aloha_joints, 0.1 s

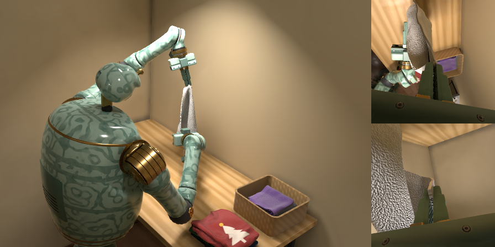R joints 36 1 -32 106 69 -70 -5, 502 108 236, 36 89 -26, -93 37 -1, 3. L joints 114 24 -62 69 152 -137 -11, 544 120 474, 13 -33 -93, 88 -40 26, 3. Torso joints 319. Base. Camera -548 -1109 1041, 60 68 -42, 76 -64 6
[1.988, 0.420, -1.081, 1.213, 2.649, -2.389, -0.199, 0.03, 0.623, 0.013, -0.562, 1.852, 1.202, -1.216, -0.095, 0.03, 0.319, 0.000, 0.000, 0.000]

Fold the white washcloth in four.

[1.988, 0.420, -1.081, 1.212, 2.650, -2.390, -0.200, 0.00, 0.624, 0.012, -0.562, 1.849, 1.203, -1.214, -0.099, 0.00, 0.319, 0.000, 0.000, 0.000]
